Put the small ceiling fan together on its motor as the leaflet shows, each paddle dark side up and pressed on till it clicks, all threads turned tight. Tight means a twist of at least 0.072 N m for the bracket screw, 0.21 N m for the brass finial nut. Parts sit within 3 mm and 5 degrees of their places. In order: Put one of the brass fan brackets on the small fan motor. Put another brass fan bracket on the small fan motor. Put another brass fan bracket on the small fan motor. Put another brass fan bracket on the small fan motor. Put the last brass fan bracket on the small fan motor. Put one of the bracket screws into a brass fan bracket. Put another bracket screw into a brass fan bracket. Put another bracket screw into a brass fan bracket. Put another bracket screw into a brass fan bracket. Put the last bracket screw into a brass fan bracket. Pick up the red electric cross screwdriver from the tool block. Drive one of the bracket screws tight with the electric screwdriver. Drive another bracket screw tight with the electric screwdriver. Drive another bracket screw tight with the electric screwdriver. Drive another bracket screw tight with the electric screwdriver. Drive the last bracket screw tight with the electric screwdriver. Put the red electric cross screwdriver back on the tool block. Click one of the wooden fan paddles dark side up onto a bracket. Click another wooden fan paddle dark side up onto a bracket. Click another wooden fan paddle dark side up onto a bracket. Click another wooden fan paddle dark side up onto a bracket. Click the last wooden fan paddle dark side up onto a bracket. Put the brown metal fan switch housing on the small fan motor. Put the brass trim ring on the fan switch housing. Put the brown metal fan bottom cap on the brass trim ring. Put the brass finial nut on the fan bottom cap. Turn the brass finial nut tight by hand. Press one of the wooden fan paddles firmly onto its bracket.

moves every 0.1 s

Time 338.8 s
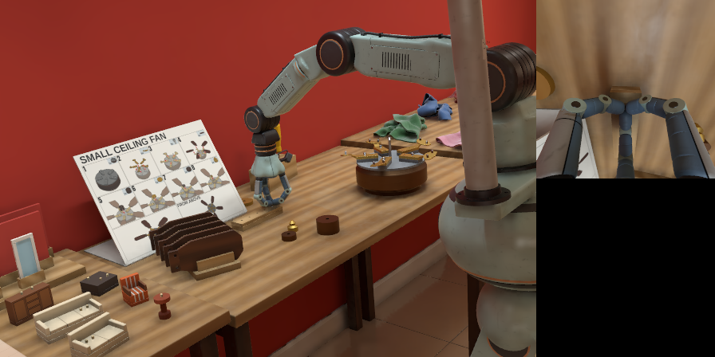C516 R486644680500600500531500405003t500490632i508504633m492504633e539537626

R500499500
R500495500
R502489503
R505483507500501500500
R511477515500503500500
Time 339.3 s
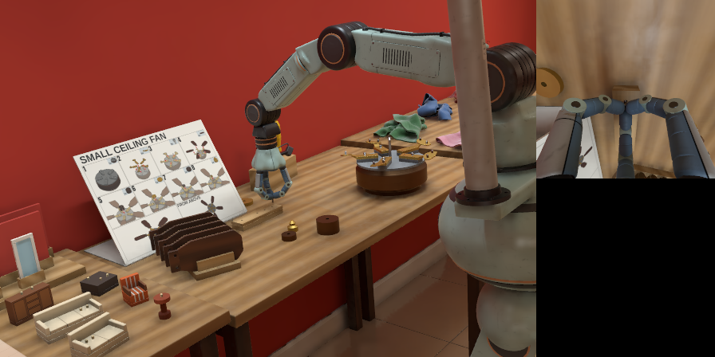C516 R487638682499600500530501405003t500490632i508505633m492504633e540534626

R518472524500506500500
R527471531499507500500
R535471537499508500500
R540473538500510499500
R544475537500510499500
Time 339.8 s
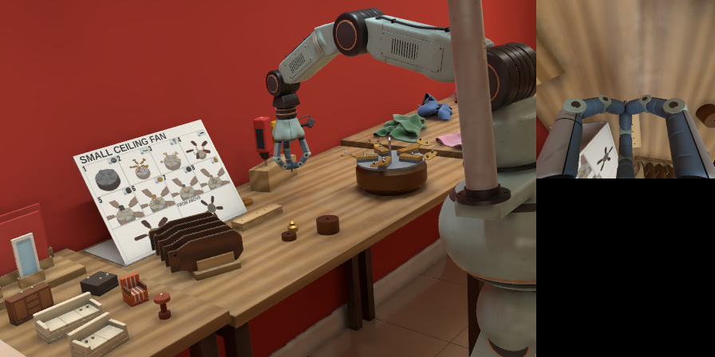C516 R505623701500600500514500401003t500490632i508505633m492504633e550528633

R547479534500510499500
R550481531500510500500
R553483529500510500500
R554486525500510499500
R557489523500511499500
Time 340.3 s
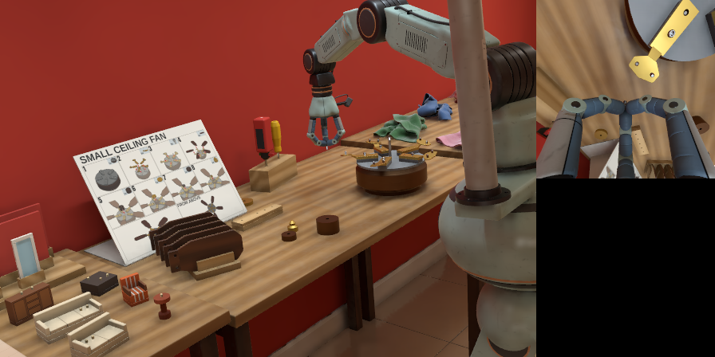C516 R534614717500600500495500400003t500490632i508505633m492504633e565523641

R559491520500511500500
R561494515500511500500
R561497511500511499500
R561500507500511499500
R563504502500511500500
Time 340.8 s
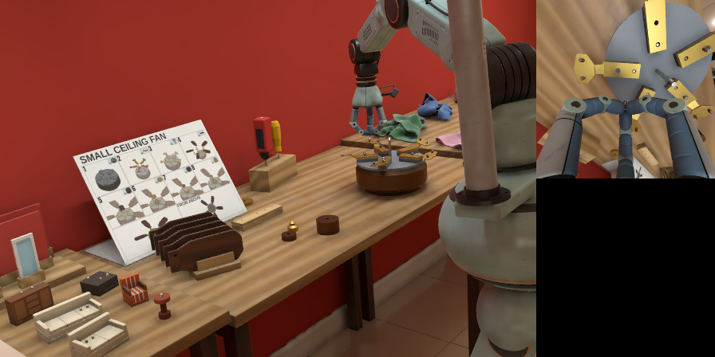C516 R568612724500600500474500403003t500490632i508505633m492504633e582517645

R559507498500510500500
R553510495500510499500
R544511493500508499500
R532510493500506500500
R520508495
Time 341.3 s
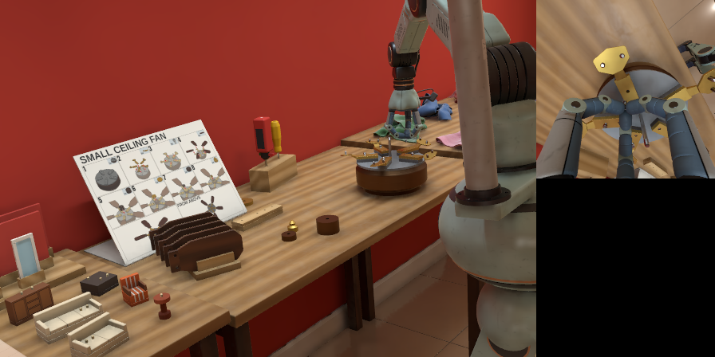C516 R592617721499600500460499408003t500490632i508505633m492504633e595512645

R508504498500501499500
hold
hold
hold
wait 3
R500501500
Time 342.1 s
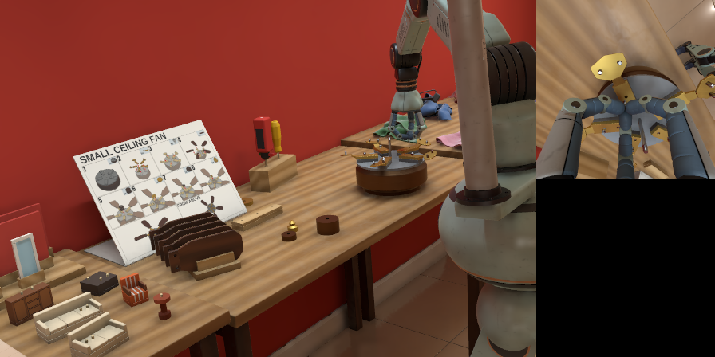C516 R593618721500600500459500409003t500490632i508505633m492504633e595512645

R500502500
R501504500
R501504501
R501504501
R500504501
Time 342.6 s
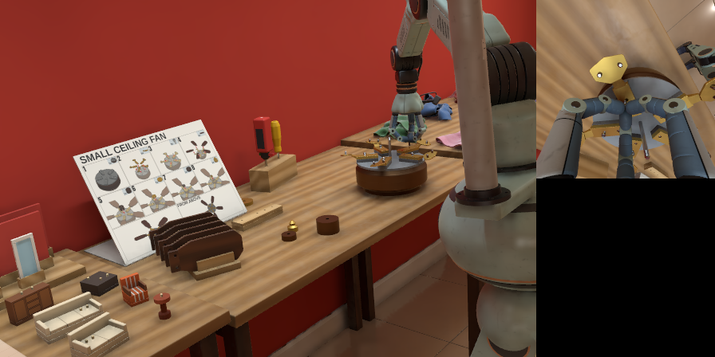C516 R593620721500600500459500409003t500490632i508505633m492504633e596513646

R500504500
R500504500
R500504500
R500504500
R500500500
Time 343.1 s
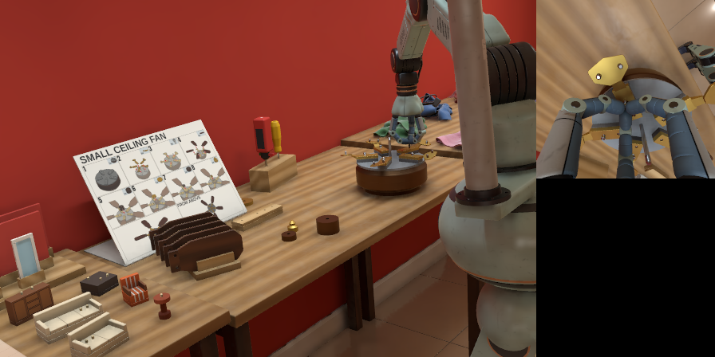C516 R593621721500600500459500409003t500490632i508505632m492504633e596514646

hold
hold
hold
hold
hold
R500498500
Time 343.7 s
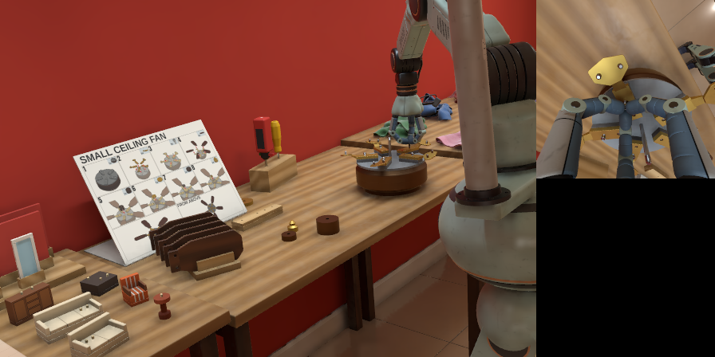C516 R593621721500600500459500409003t500490632i508505632m492504633e596514646

R500496500
R500495500
R500494500
R500494500
R500496500t500505497i491496494m509496493
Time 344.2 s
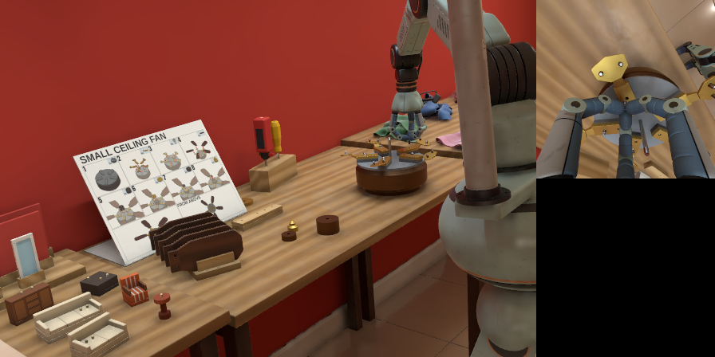C516 R593618721500600500459500409003t500490632i508505632m492504633e596512645

hold
hold
R500500500
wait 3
R500502500
R501504500
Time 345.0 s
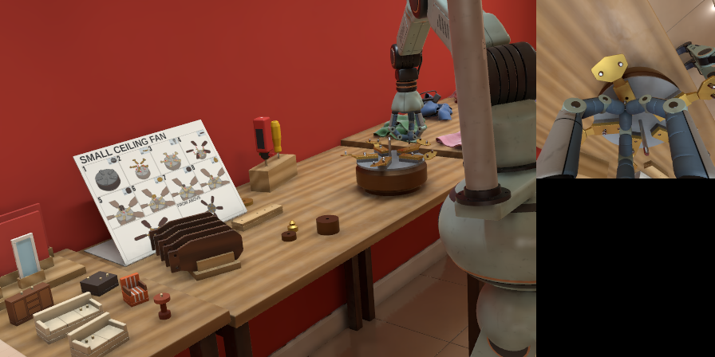C516 R593618721500600500459500409003t500490632i508505633m492504633e596512645

R501504500
R500503500
R500503500
R500504500
R500504500
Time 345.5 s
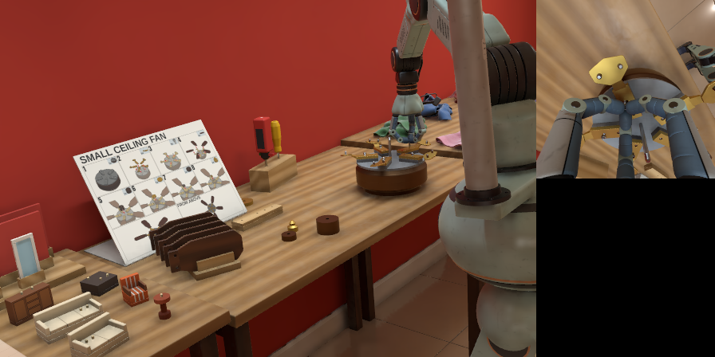C516 R593621721500600500459500409003t500490632i508505633m492504633e596514646

R500504500
R500504500
R500500500
hold
hold
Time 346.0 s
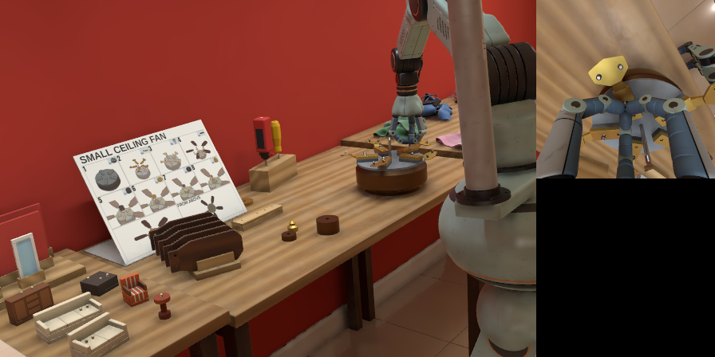C516 R593621721500600500459500409003t500490632i508505633m492504633e596514646

hold
hold
hold
R500498500
R500496500
R500495500
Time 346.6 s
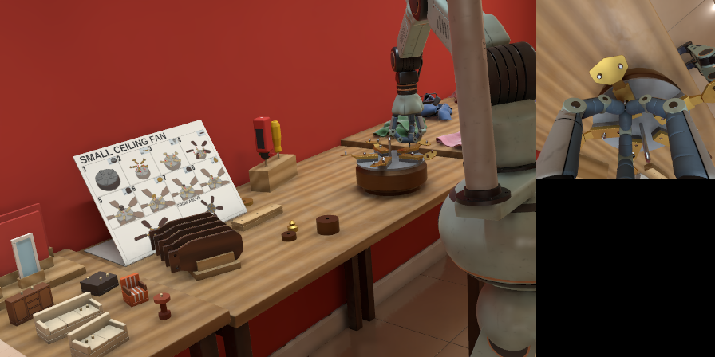C516 R593620721500600500459500409003t500490632i508505633m492504633e596513646

R500494500
R500494500
R500496500
hold
hold
R500500500
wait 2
R500501500
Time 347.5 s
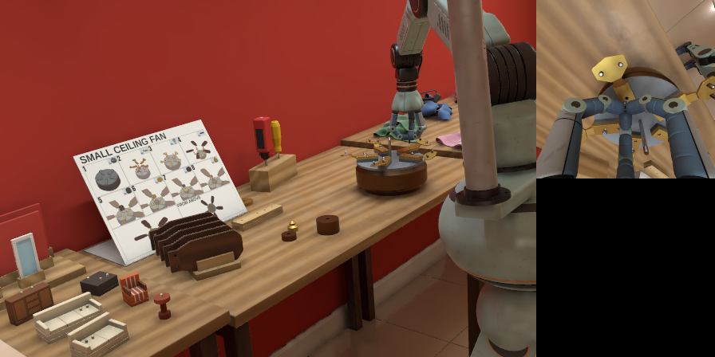C516 R593618721500600500459500409003t500490632i508505633m492504633e596512645

R500502500
R500503500
R499504499
R499504499
R500503499500501501500
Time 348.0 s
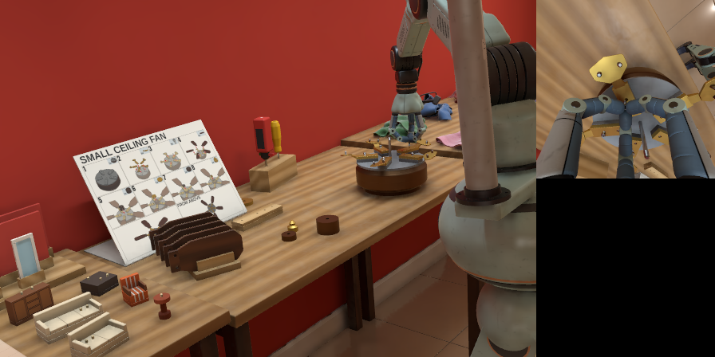C516 R593620721500600500459500409003t500490632i508505633m492504633e596513646

R500503500
R500504500500500500500
R500505500
R500504500
R500500500
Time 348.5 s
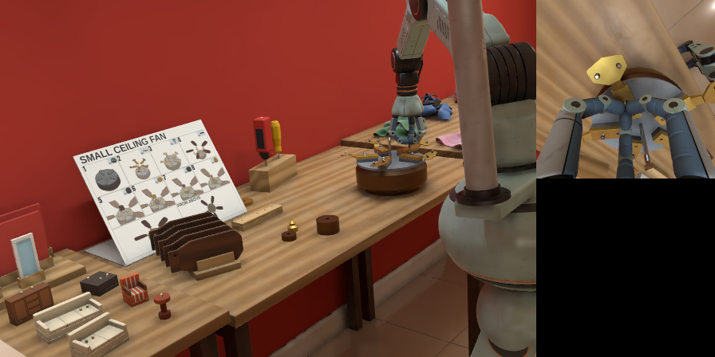C516 R593621721500600500459500409003t500490632i508505632m492504633e596514646

hold
hold
hold
hold
hold
R500498500
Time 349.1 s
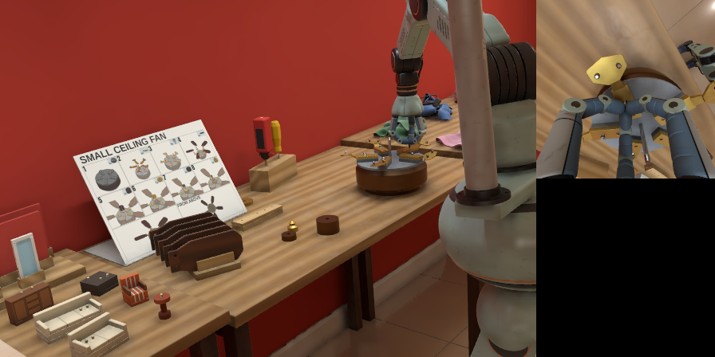C516 R593621721500600500459500409003t500490632i508505633m492504633e596514646

R500497500
R500495500
R500494500
R500494500
R500496500
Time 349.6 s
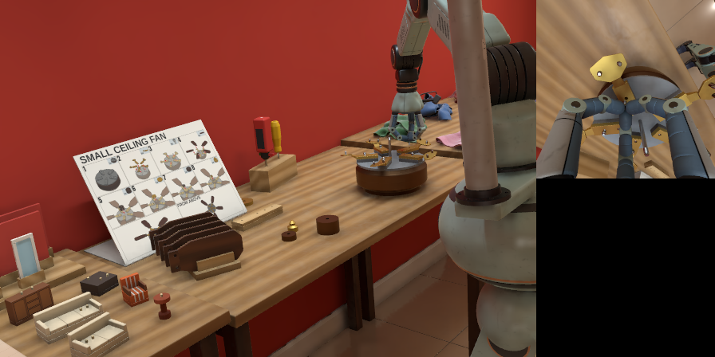C516 R593618721500600500459500409003t500490632i508505633m492504633e596512645

hold
hold
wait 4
R501502500
R501504500
R501504501
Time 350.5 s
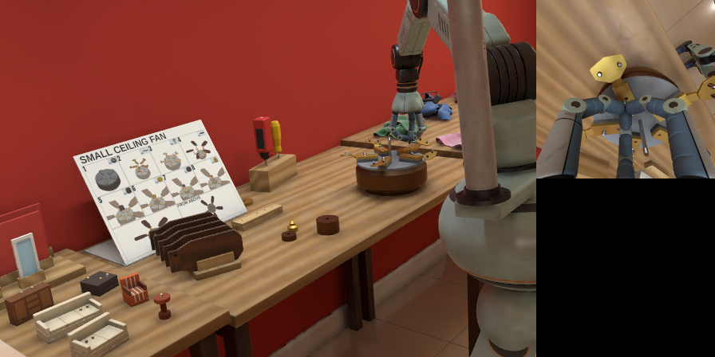C516 R593619721500600500459500409003t500490632i508505633m492504633e596512645

R501503501
R501503500
R501504500
R500504500
R500504500
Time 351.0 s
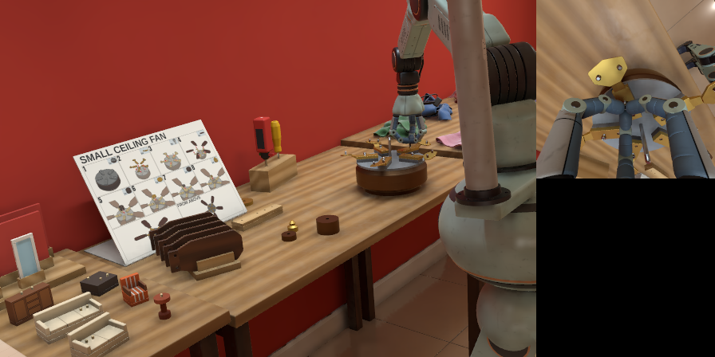C516 R593621721500600500459500409003t500490632i508505633m492504633e596514646

R500504500
R500500500
hold
hold
hold
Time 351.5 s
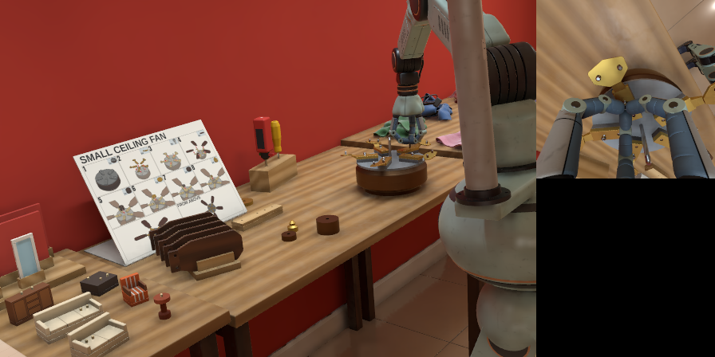C516 R593621721500600500459500409003t500490632i508505633m492504633e596514646

hold
hold
R500498500
R500497500
R500495500
R500494500
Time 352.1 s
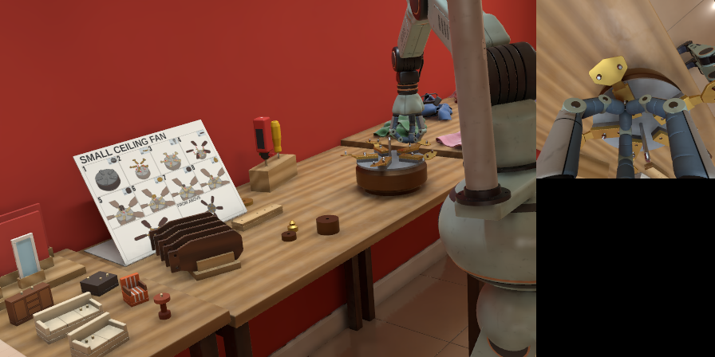C516 R593620721500600500459500409003t500490632i508505633m492504633e596513646

R500494500
R500496500
hold
hold
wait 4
R500502500500499499500
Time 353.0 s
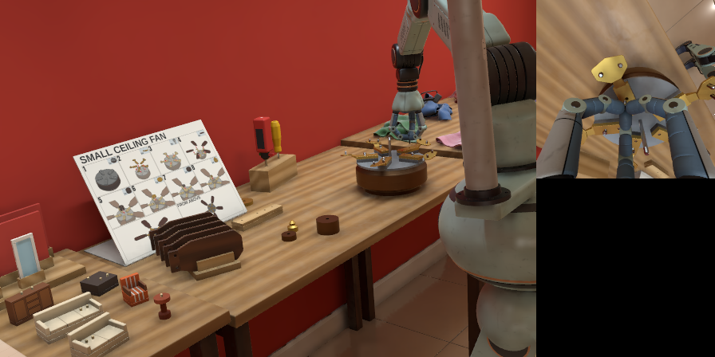C516 R593618721500600500459500409003t500490632i508505633m492504633e596512645

R499503501
R499504501
R499504500
R499503500501500500500
R499503500
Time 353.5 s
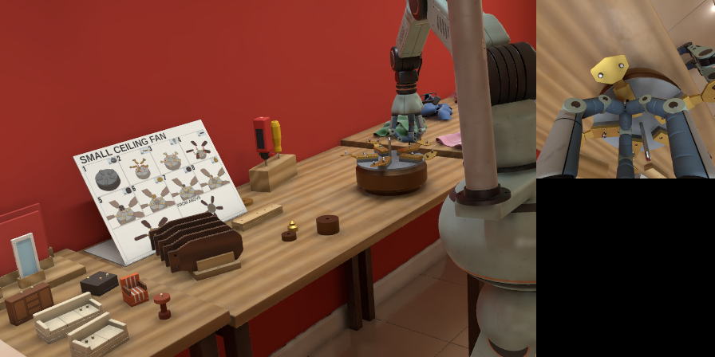C516 R593620721500600500460500408003t500490632i508505633m492504633e595513646

R499504500i491495493m509497494
R500505501
R500504501
R500500500
hold
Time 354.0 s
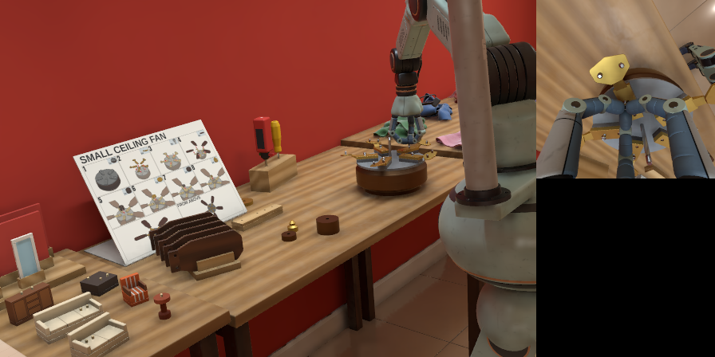C516 R593621721500600501460501408003t500490632i508504633m493504633e595514646

hold
hold
hold
hold
R500499500
R500497500
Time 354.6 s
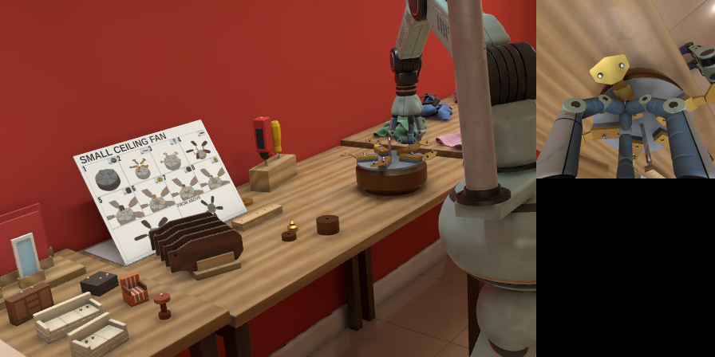C516 R593621722500600501460501408003t500490632i508504633m493504633e595514646

R500494500
R500493500
R500494500
R500496500
hold
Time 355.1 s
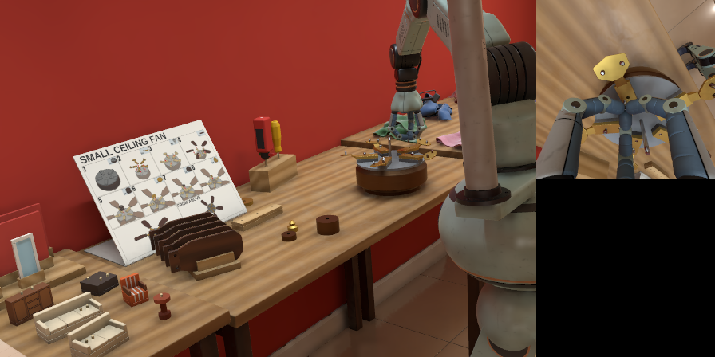C516 R593618722500600501460501408003t500490632i508504633m493504633e595512645

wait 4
R501501500
R501502500
R501503500499500500500
R500504500
R501504500
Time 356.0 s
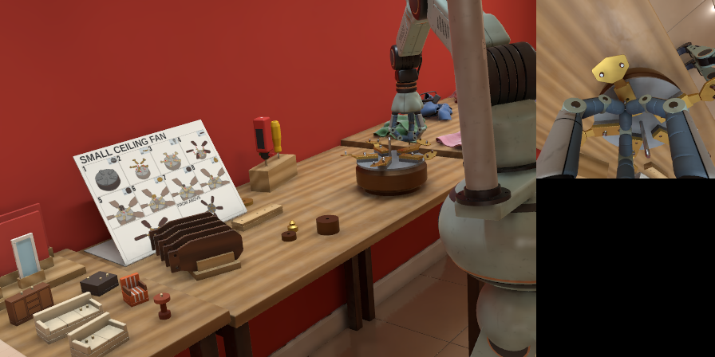C516 R593619722500600500460500408003t500490632i508504633m493504633e596513646

R501504500
R501504500
R500504500
R500504500
R500504500
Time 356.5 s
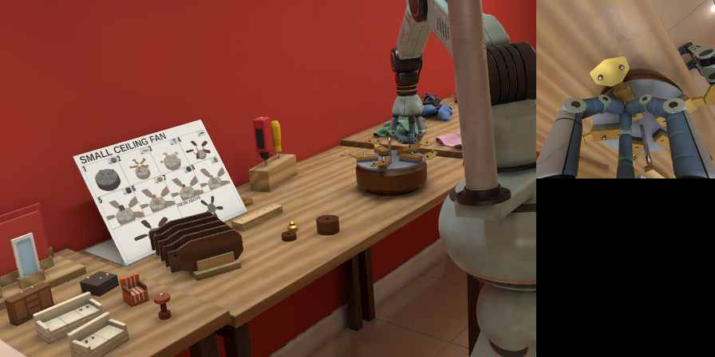C516 R593621722500600500460500408003t500490632i508504632m493504633e596514646

R500500500
hold
hold
hold
hold
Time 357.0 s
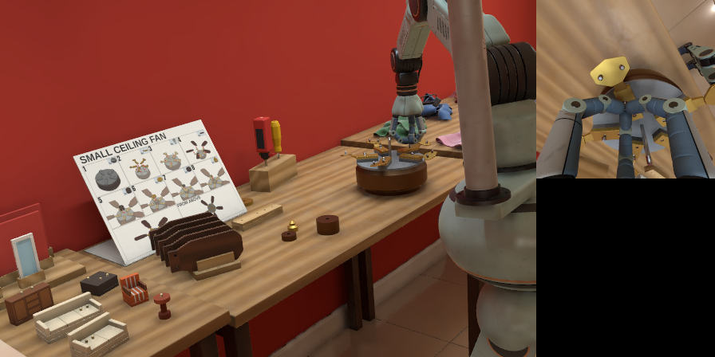C516 R593621722500600500460500408003t500490632i508504633m493504633e596514646

hold
R500498500
R500497500
R500495500
R500494500
R500494500
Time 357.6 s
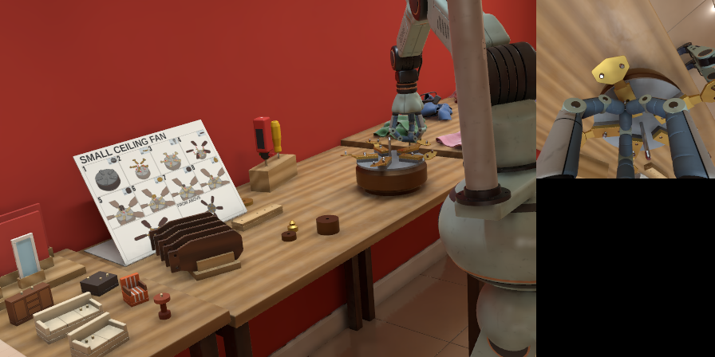C516 R593619722500600500460500408003t500490632i508504633m493504633e596513646

R500496500
R500498500
hold
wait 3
R500501500500501501500
R500502499
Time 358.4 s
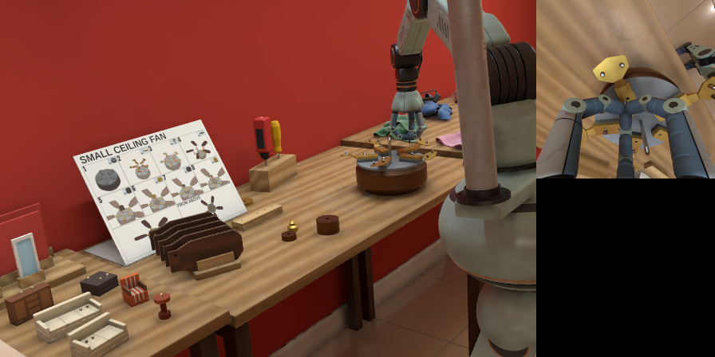C516 R593618722500600500460500409003t500490632i508504633m493504633e596513646

R500503499
R500503499
R500504499
R500504499i490496493
R500504499
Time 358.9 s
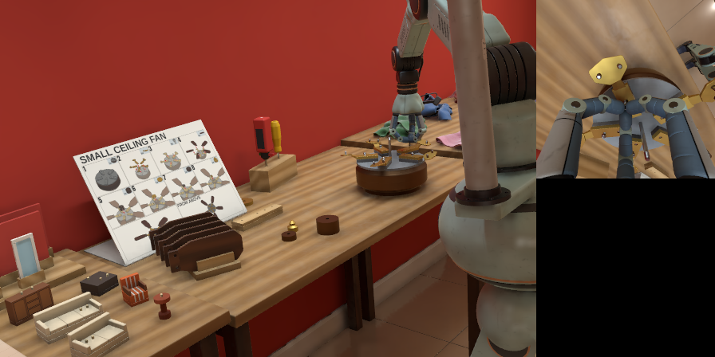C516 R593620721500600500459500409003t500490632i508504633m493504633e596513646

R500504500
R500504500
R500504500
R500500500
hold
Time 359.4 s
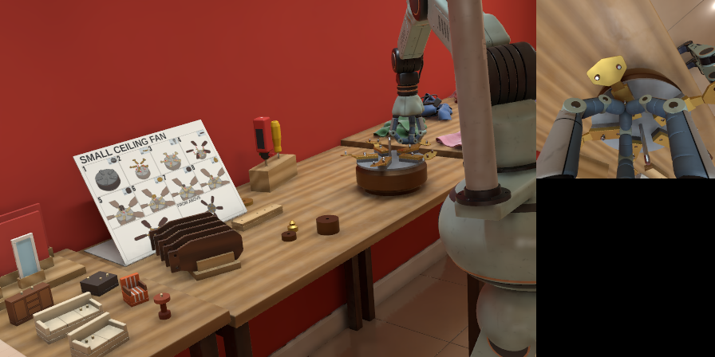C516 R593621721500600500459500409003t500490632i508505633m492504633e596514646

hold
hold
hold
hold
R500498500
R500496500
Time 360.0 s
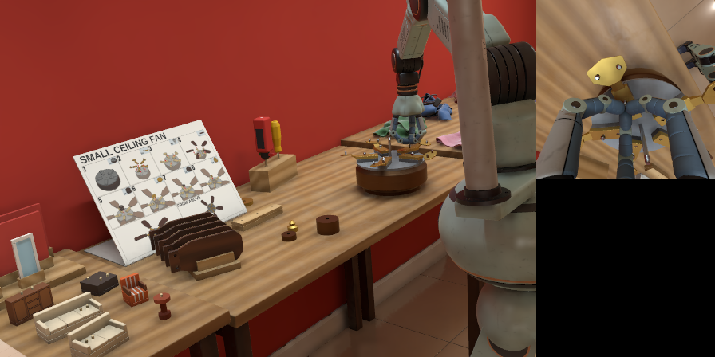C516 R593621721500600500459500409003t500490632i508505633m492504633e596513646

R500495500
R500494500
R500494500
R500496500
hold
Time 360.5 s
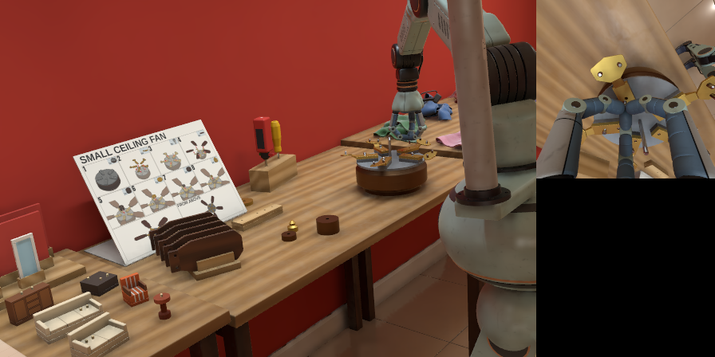C516 R593618721500600500459500409003t500490632i508505633m492504633e596512645

R500499500
hold
hold
hold
R500501500
R500503500
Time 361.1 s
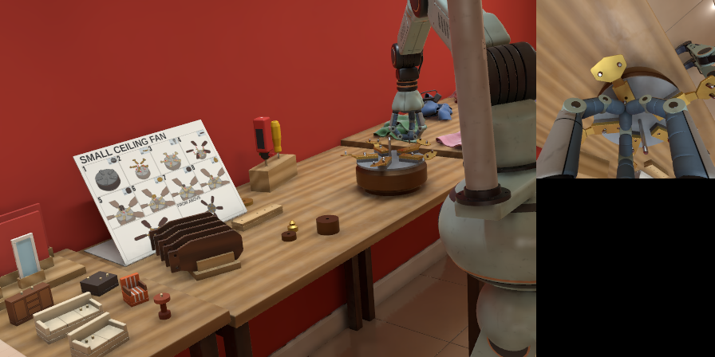C516 R593618721500600500459500409003t500490632i508505633m492504633e596512645

R499504500
R499504501
R499504501
R499504500
R499503500
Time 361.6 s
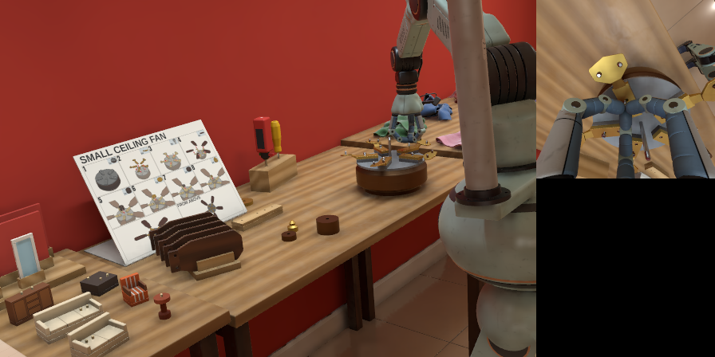C516 R593620721500600500459500409003t500490632i508505633m492504633e596513646

R499504500
R500504500
R500504500
R500500500
hold
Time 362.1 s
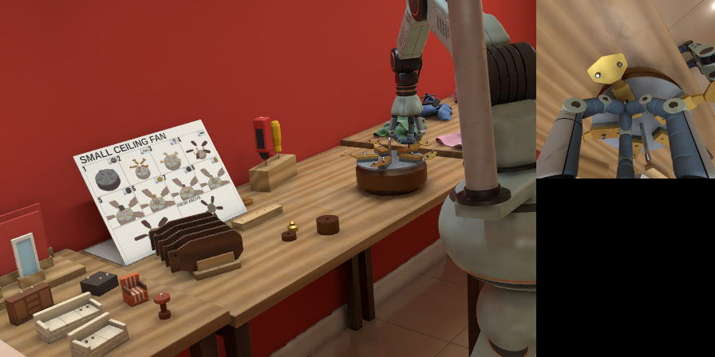C516 R592621721500600500459500409003t500490632i508505633m492504633e595514646

hold
hold
hold
hold
R500498500
R500496500
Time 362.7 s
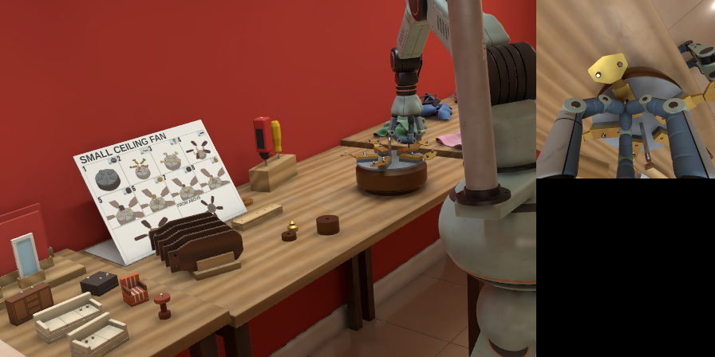C516 R592620721500600500459500409003t500490632i508505633m492504633e595514646

R500495500
R500494500
R500494500
R500495500
hold
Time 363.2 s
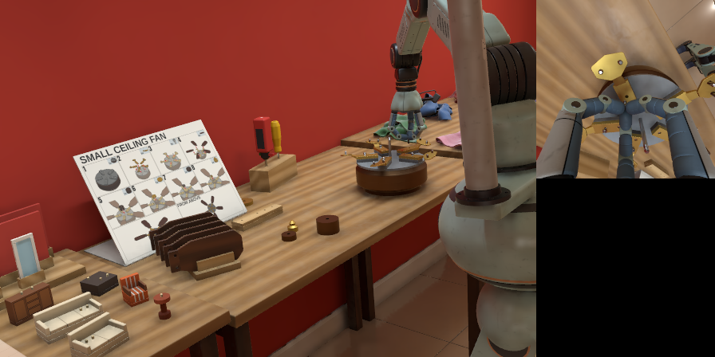C516 R592618721500600500459500409003t500490632i508505633m492504633e596512645

hold
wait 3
R501501500
R501503499
R501504499
R500504499
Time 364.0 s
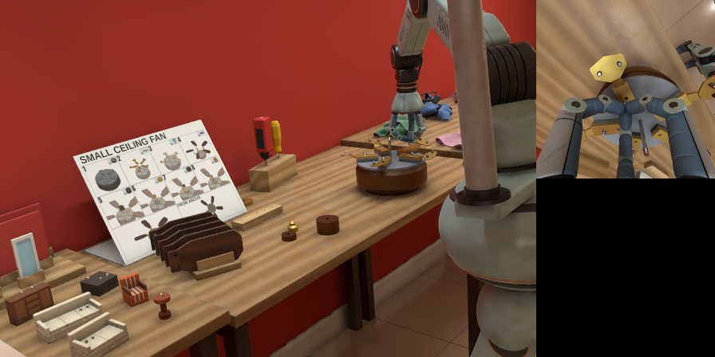C516 R593619721500600500459500409003t500490632i508505633m492504633e596512645

R500504499
R500504499
R501504499
R501504500
R500504500
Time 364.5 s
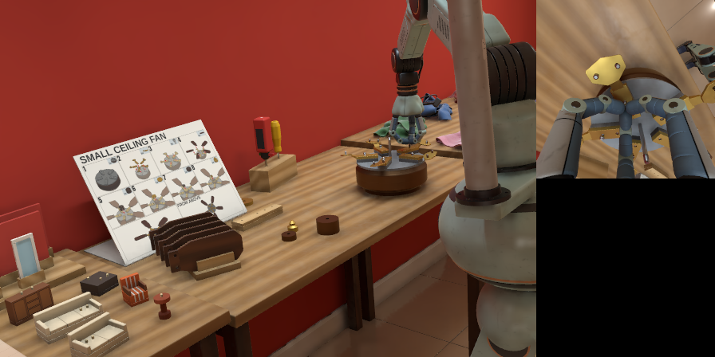C516 R593621720500600500459500409003t500490632i508505633m492504633e596513646

R500504500
R500500500
hold
hold
hold
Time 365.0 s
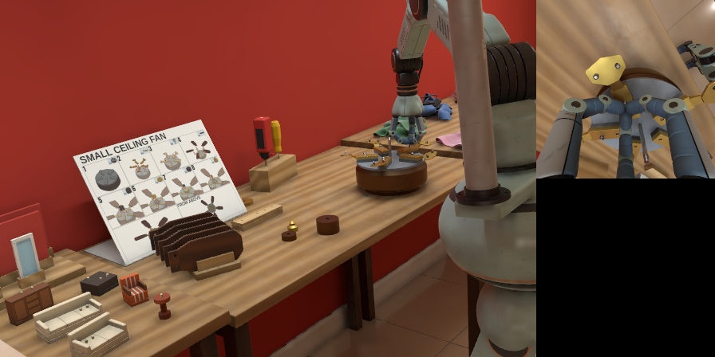C516 R593621720500600500459500409003t500490632i508505633m492504633e596513646

hold
hold
R499498500
R499497499
hold
hold
R500500500
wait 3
R500501500
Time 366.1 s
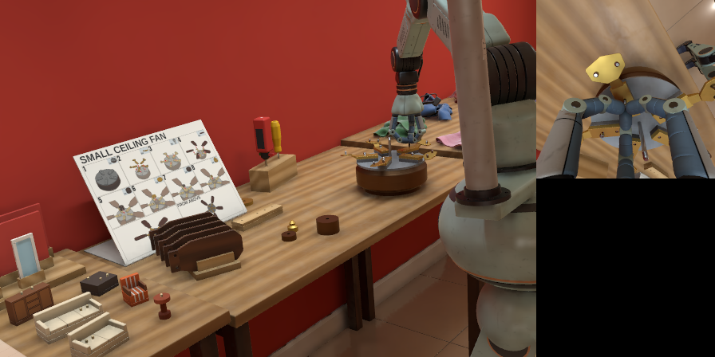C516 R593620720500600500459500409003t500490632i508505633m492504633e596513646

R500503501
R500504501
R500503500
R500503500
R500504500
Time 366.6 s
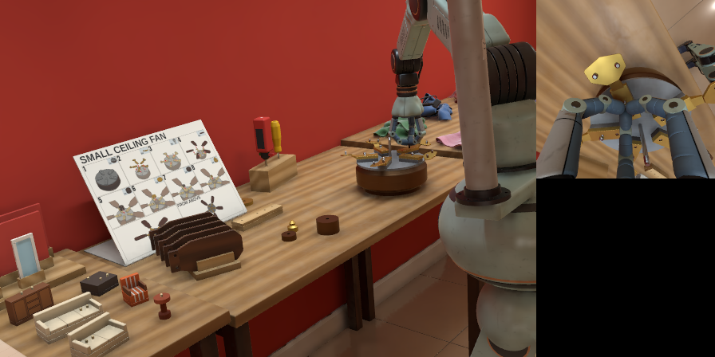C516 R593622720500600500459500409003t500490632i508505633m492504633e596514646

R500504500
hold
R500501500
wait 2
Rt500502499i495498496m505498497
Rt500501500i499500500m501500500
Rt500498500i502501500m498501500
Rt500495500i504502500m496502500
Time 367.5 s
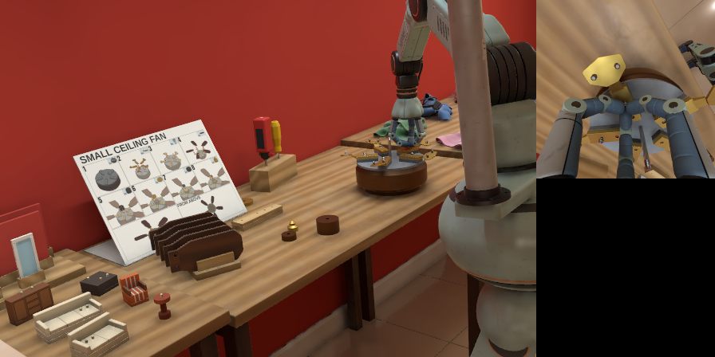C516 R593623720500600500459500409003t500490632i508505633m492505633e595514646

Rt500491500i508505500m491505500
Rt500494500i507504500
Rm495503500
Rt500499500
hold
hold
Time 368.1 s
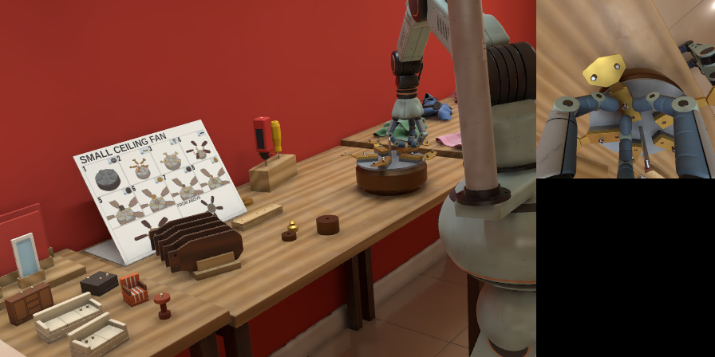C516 R593623720500600500459500409021t500481632i516510633m484509633e596514646

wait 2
R500497500
R500493500
R500489500
R500487500
R500487500
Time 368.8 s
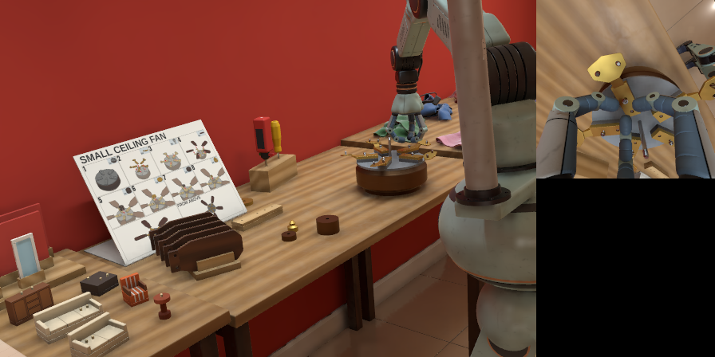C516 R593619721500600500459500409021t500481632i516510633m484509633e596512645

R500489499
R500493500
hold
R500500500
hold
hold
